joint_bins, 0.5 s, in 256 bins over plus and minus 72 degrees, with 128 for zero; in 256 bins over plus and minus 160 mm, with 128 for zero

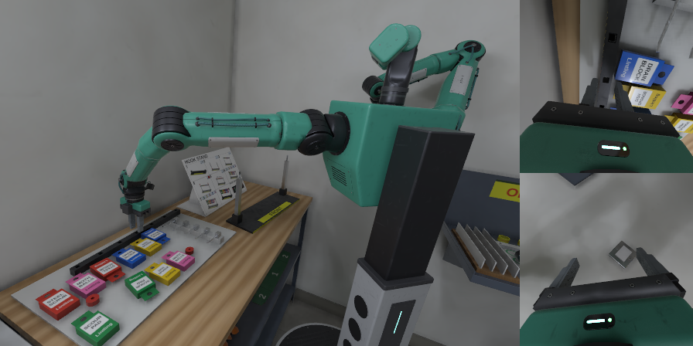R joints 155 34 -121 138 -69 114 -94, 362 -284 552, 25 -78 -57, 25 63 -74, 110. L joints 36 91 -79 68 108 -50 112, 331 818 59, 1 3 -100, -64 -77 -3, 32. Torso joints 796. Base. Camera -608 605 608, 91 -27 -31, -25 -96 9

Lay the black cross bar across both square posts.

128 128 128 128 128 128 128 255 128 126 128 122 134 126 124 75 128 128 128 128
